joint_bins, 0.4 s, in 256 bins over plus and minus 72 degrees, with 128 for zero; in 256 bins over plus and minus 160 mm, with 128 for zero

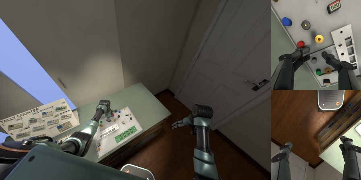R joints 9 5 106 5 -115 -89, 452 -260 1014, 0 0 -100, 0 100 0, 126, tips 0 -75 146, 12 74 147, -12 74 147. L joints 15 14 63 14 -78 11, 482 357 831, 0 0 -100, -95 -31 0, 30, tips 0 24 145, 12 -23 146, -12 -23 147. Torso joints 902. Base. Head 14 46. Camera 132 19 1664, 67 16 -72, 23 -97 0

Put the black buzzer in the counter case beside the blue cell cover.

128 128 128 128 128 128 255 128 128 128 128 128 128 128 128 128 143 117 108 117 134 122 61 128 128 128 128 128 128 128 128 128 128 128 128 128 128 128
